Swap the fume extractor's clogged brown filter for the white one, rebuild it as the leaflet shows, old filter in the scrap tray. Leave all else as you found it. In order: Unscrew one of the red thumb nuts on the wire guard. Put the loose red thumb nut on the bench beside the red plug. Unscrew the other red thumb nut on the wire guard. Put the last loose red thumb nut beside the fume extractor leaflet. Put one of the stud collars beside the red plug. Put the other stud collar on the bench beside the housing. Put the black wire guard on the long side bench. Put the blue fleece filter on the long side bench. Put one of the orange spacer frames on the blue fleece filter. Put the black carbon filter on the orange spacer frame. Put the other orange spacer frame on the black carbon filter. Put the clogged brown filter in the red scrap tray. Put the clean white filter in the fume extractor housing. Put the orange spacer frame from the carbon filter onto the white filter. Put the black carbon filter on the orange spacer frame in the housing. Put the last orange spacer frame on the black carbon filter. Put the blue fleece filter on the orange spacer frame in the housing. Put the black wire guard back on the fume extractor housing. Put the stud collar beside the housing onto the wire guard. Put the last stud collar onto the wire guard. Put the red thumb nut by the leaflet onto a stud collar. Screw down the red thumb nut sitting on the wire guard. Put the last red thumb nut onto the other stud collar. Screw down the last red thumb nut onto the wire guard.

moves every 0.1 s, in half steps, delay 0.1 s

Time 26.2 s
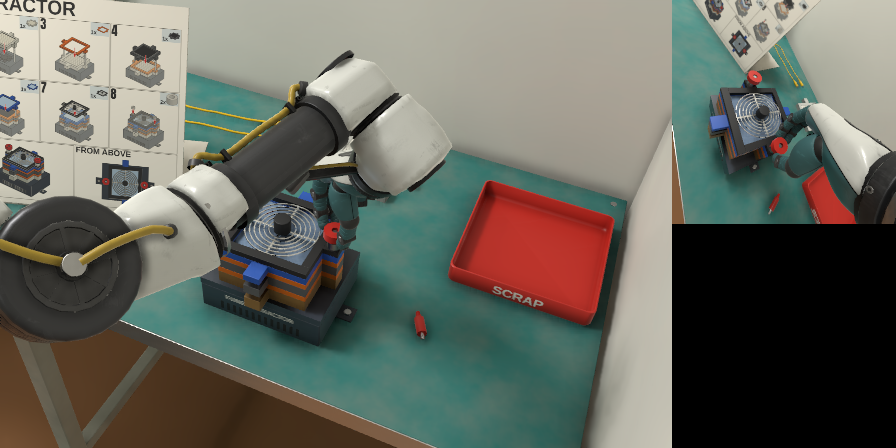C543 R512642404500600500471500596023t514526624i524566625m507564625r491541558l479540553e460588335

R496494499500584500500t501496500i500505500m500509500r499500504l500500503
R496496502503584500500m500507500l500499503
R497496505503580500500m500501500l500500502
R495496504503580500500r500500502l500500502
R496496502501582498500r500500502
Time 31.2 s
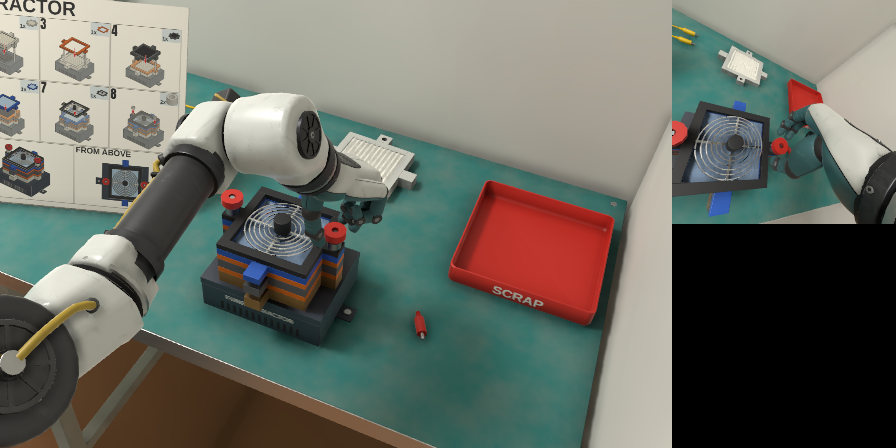C543 R511641404500600501577500563034t515522625i524572626m506572625r490540565l478539559e451596319

R497498500498622499500
R497498500497624500500t500506500i500493500m500495500
R496498502497622500500
R496498502497612500500t500506500i500493500m500495500
R496498502497584500500t500502500i500493500m500495500
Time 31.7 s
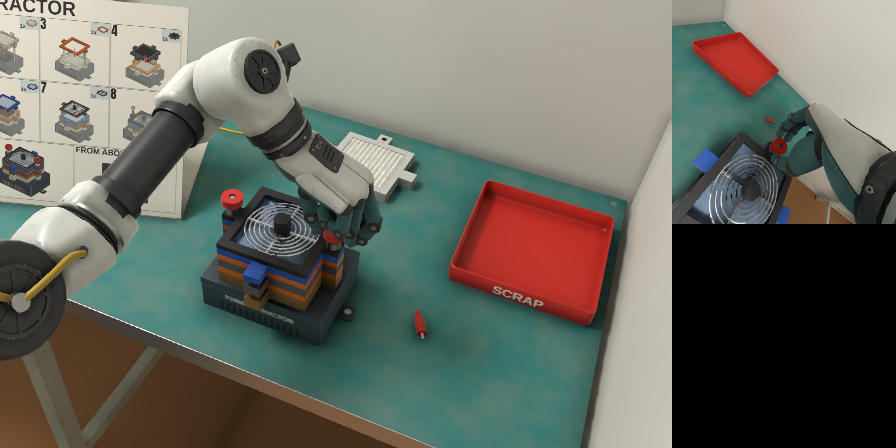C543 R511641404501600501594500467025t515526625i524566626m506567625r490540566l478539559e438609347

Rt500500499i500493499m500495500
R497498498499488502500i499498499m500495500
R495498497499442502500t501508498i499496498m500498498
R494498498499406502500t501516496i498493497m500495497r500500497l501501498
R496496499500386500500t501523494i498489497m500493497
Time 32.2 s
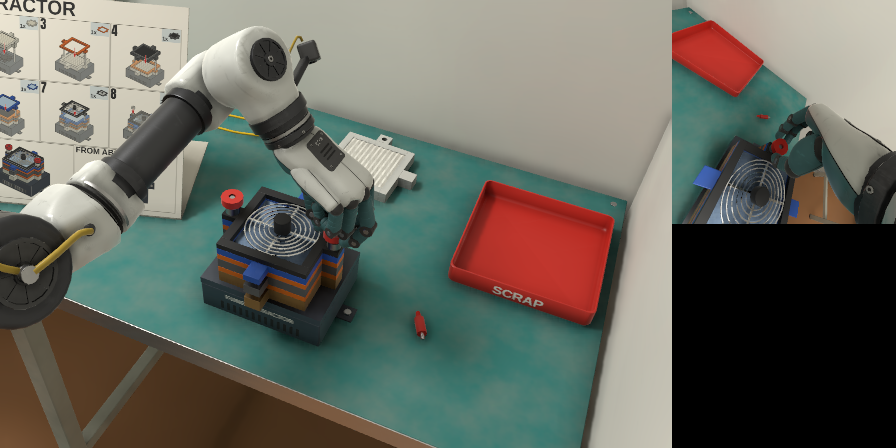C543 R512641404500600500593500465021t516527624i524563625m506564625r490540566l478539559e437608354

R496496499500380500500m500492497r500500497l501501497
R497496498500380500500t500520494i498488497r500500497l501500498
R498496499500378500500t500519494i498488496l501500498
R498496499502386501500r500500497l500500498
R498496499502400501500
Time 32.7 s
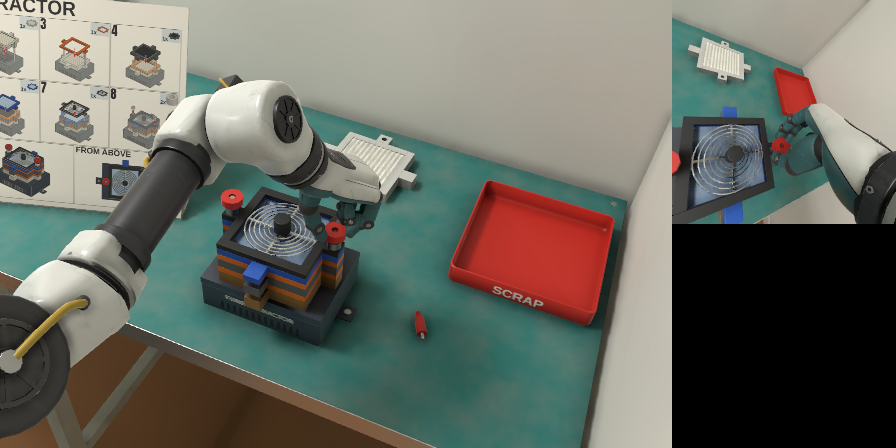C543 R511641405500600499580500561018t516530624i524563626m506564625r490540561l479540556e447602324

R498496499502412501500r500500497l500500498
R498496499500420500500
R498496499500422500500r500501497l500501498
R498496499500422500500
R500496500502422501500
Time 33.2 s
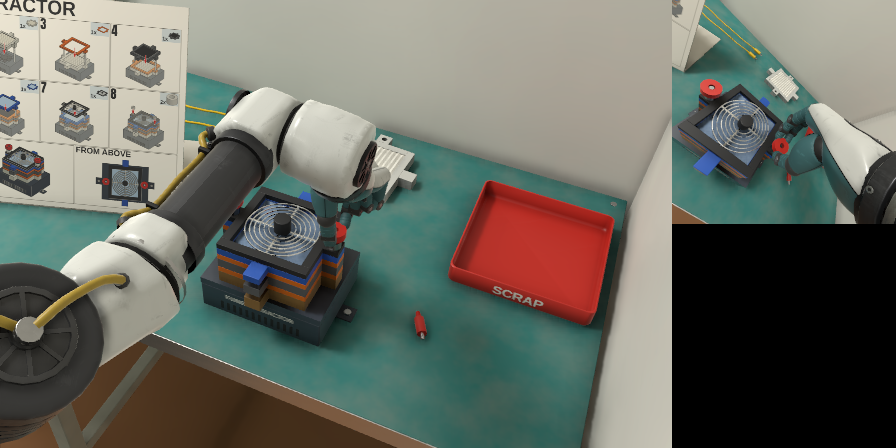C543 R511641404501600499519500598018t515530624i524562626m506564625r490541558l479540553e457588318

R500496500500416503500t500518494r499501499l500501499
R500496500500412500500
R497496500500426500500t500511497i499493498m500495498r500501500
R497496500500466500500t500502500i500499500m500499500r501500500l500499500
R497496500499514502500t500498500i500502500m500502500l500499501
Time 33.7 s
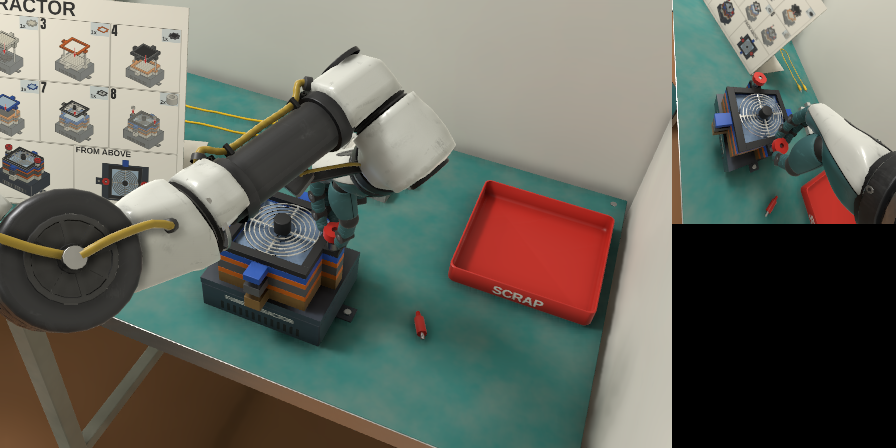C543 R511641404501600500455500590019t515529624i524562626m506564625r490542556l478542552e460587337

R500496497500556500500t500497500i500504500m500504500r500499500
R498496496500578500500t500494500i500510500m500508500r500499502l501500502
R497496498500584500500t500494500i499509499r500498503l501499504
R494496501500582500500t500496500i499507499m500503500r500499506
R495496504503580500500t500499500i499501500r500500504l500500503
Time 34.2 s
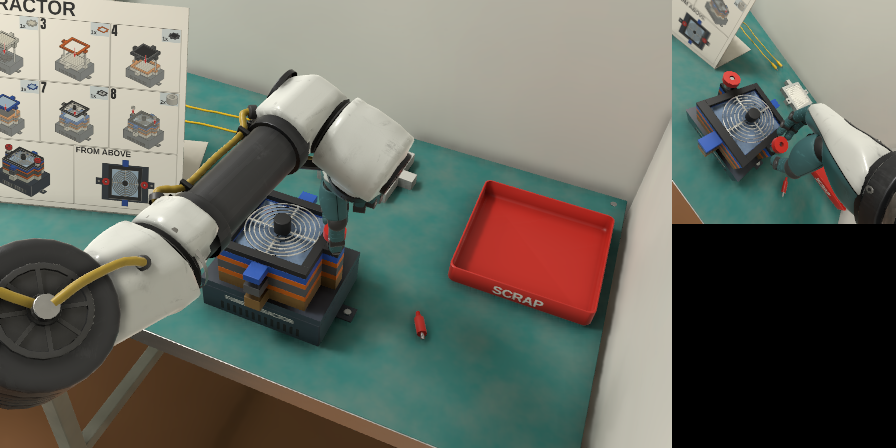C543 R512641404500600499506501600035t515522625i524572625m506572625r491540559l479540555e459587323

R495496504503580500500i500499500r500499503l500500503
R496498502503582500500i500498500r499500502l500500502
R497498500500582500500l500500502
R497498500500592500500r500500502l500500501
R499496502500606500500r500500502
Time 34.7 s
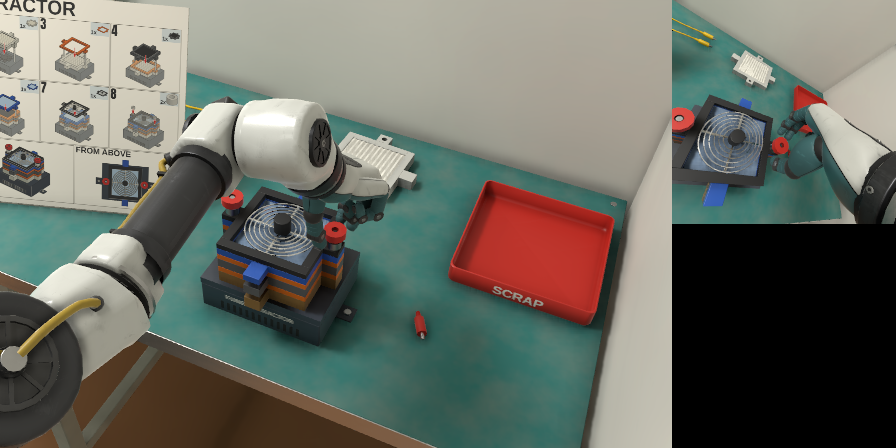C543 R511641404500600500568500573034t515522625i523572625m506571625r490540564l478540558e452594317

R499498502500618500500
R499498502497622500500r500501501l501499501
R496500502497622500500t500505500i500496500m500495500
R496498502497622500500
R496498502497606500500t500505500i500496500m500495500
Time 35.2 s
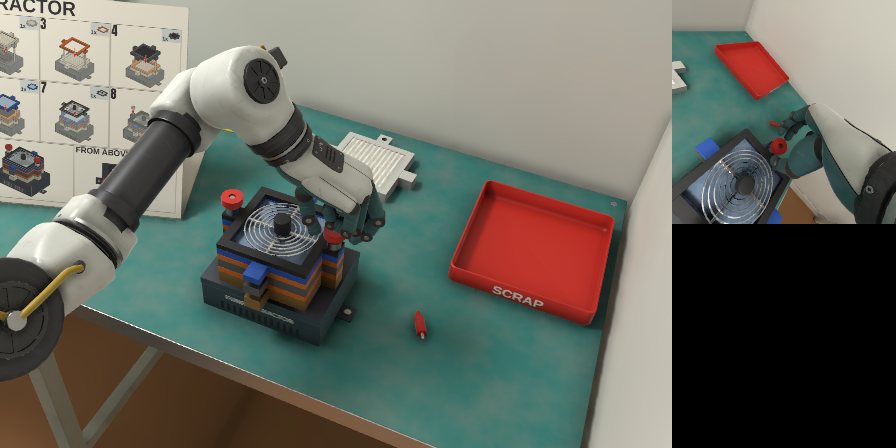C543 R512641404501600501598500482030t515524625i523570625m506569625r490540566l479539560e439609342

R496496502497576500500t500505500i500496500m500495500
R496498499499530502500t500505500i500496500m500495500
R495498497499478502500t500502500i500496500m500500499
R495498497499434502500t500499499i500495500m500500499
R497498498499400502500t500505499i500499500m500497499
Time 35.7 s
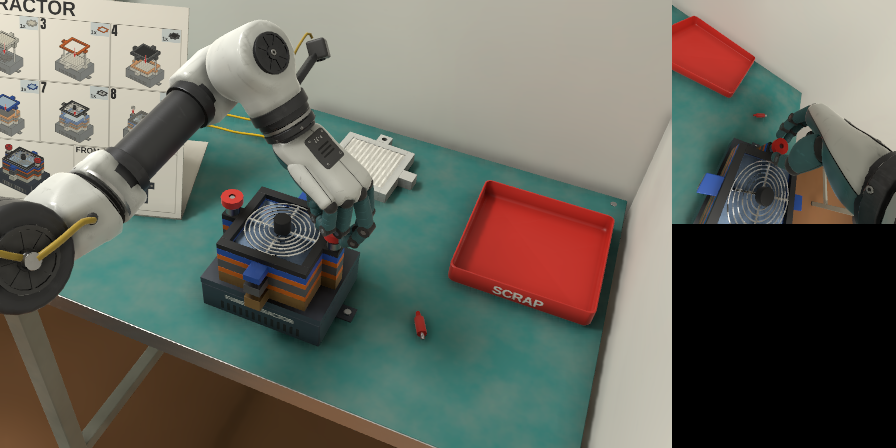C543 R511641405500600500588500453022t516528625i524565625m506566625r490540566l479539560e437607357

R498496499500384500500t500514496i499496498m500493498r500500498l500500498
R498496499500378500500t501521494i499493497m499490497r500500497l500500497
R497496498500378500500t500522493i499492497m499491497l501500497
R498494499500380500500r500500497l501500497
R497494500503390500500i499492498m500490497r500500497
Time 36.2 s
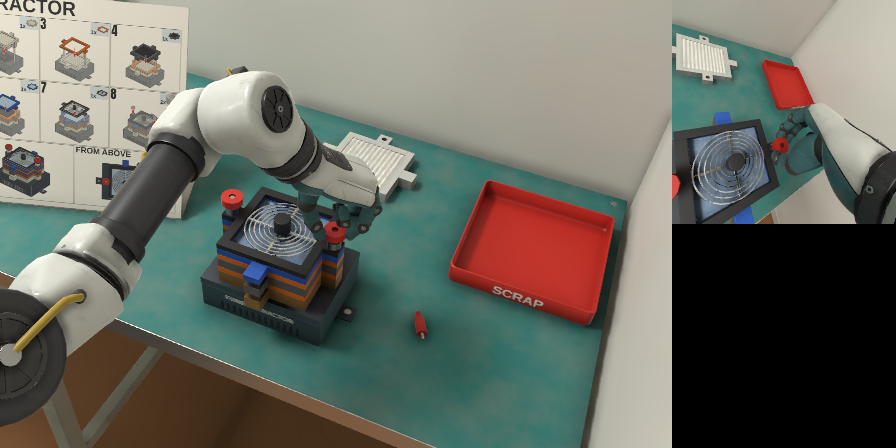C543 R511641404500600499588500548019t517530624i524564625m506564625r490540563l479539557e444605328

R497494500503404500500m500490496l500500498
R499494502502414501500t499519494r500500497l500500498
R500496500500420503500
R500496500502422501500r500501497l500501498
R500496500500422500500
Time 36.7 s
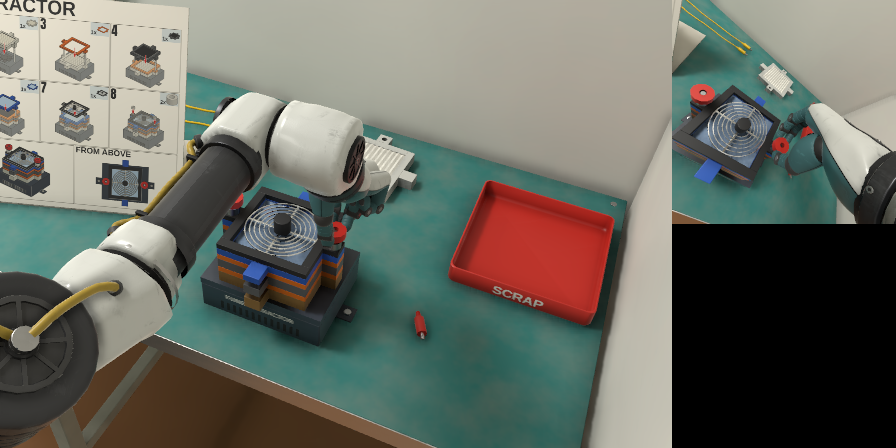C543 R511641404500600499529501596019t516530624i524564625m506564625r491540559l479539554e456589317

R500496500500422500500
R499496502500416500500t499519493r499501499l500501499
R499496502502410501500
R496494502502426501500
R496494502500458503500t498519494r500501499l500501499
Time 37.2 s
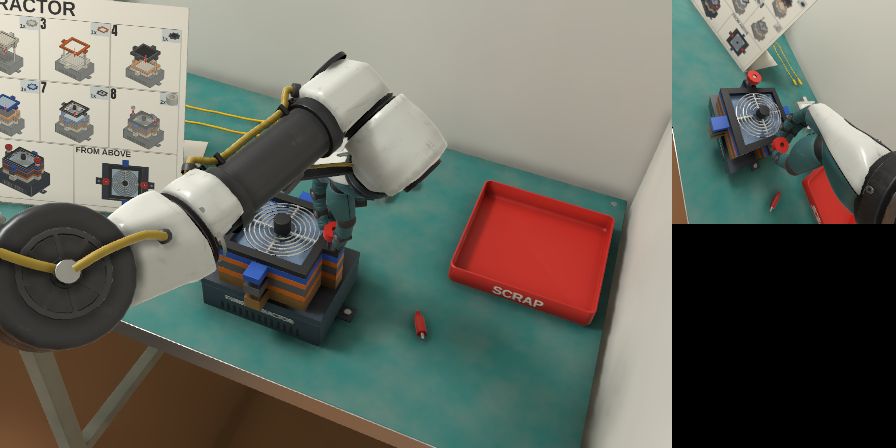C543 R512641404501600500460500592019t516530624i524564625m506564625r490541557l478541552e459588333

hold
hold
hold
R496494502500512500500t499510497i499496499m500495498
R496494502500528500500t501500500i500501500m500499500
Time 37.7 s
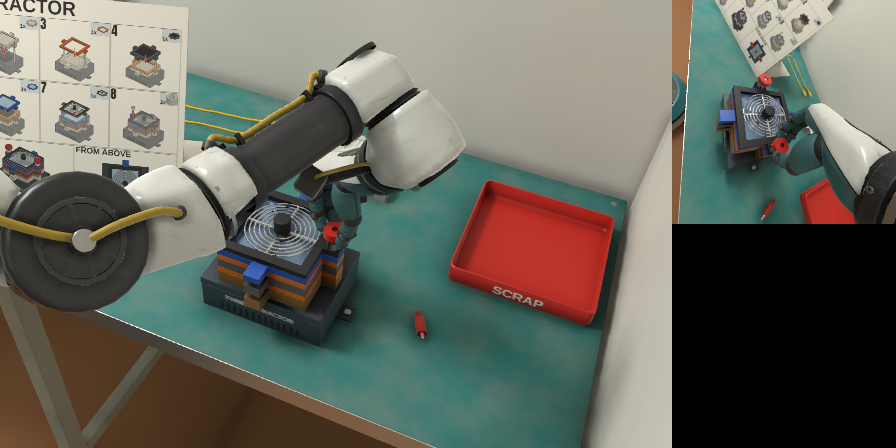C543 R511641404500600500451500587019t515530624i524563625m506564625r490542556l478542551e460587341

R497496500500552497500t501498500i500503500m500502500
R498496499500572497500t501497500i500505500m500504500
R497496498500582500500t500494500i500507500m500507500r500499502l500499501
R494496498502582501500i500506500m500506500r500497503l501497503
R494496501502580501500t499496500i500503500r500499506l501498505
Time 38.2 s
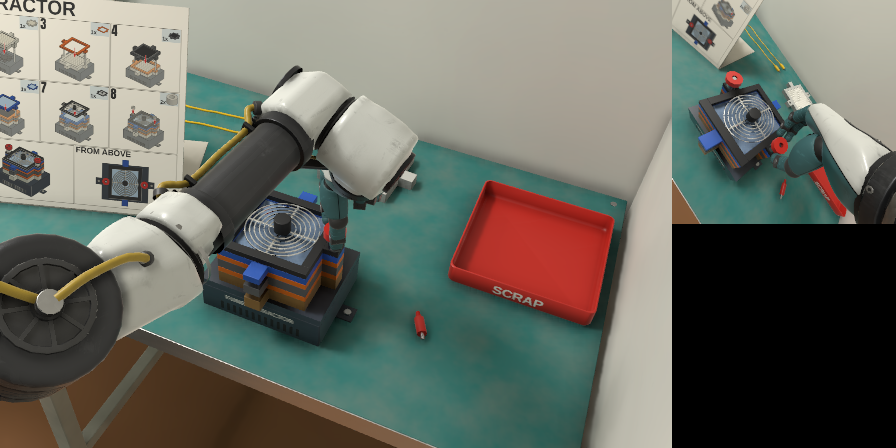C543 R512641404500600499501501600030t516524625i524570625m506570625r490541557l478541552e459587324

R494498501503580500500m500501500r500499504l500499503
R496498502501582498500r500500503l500500502
R496498502500582500500r500500502l500500502
R499496502500588500500r500500502
R499498502500600500500r500500502
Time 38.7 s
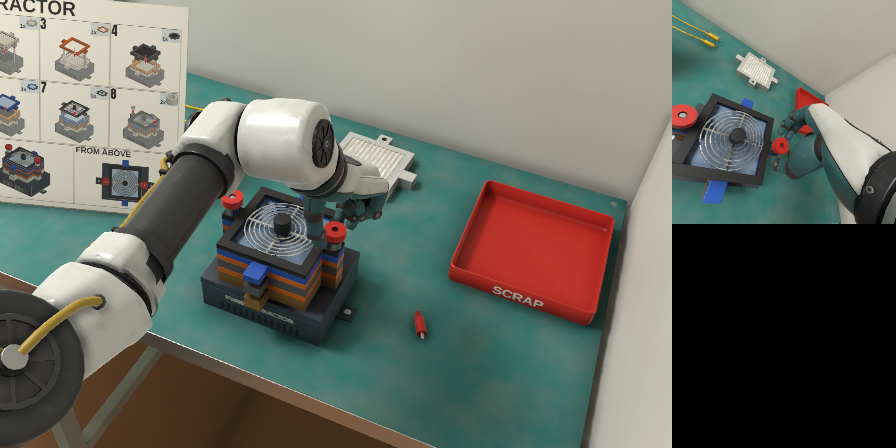C543 R511641404500600500565500576035t515522624i524571625m506572625r490540563l478539557e453593317

R499500502500616500500r500500502l500500502
R499498502499622502500r500500502
R497498500497624500500t500505500i500496500m500495500r500500502l501500502
R496498502497624500500
R493500503497616500500t500505500i500496500m500495500
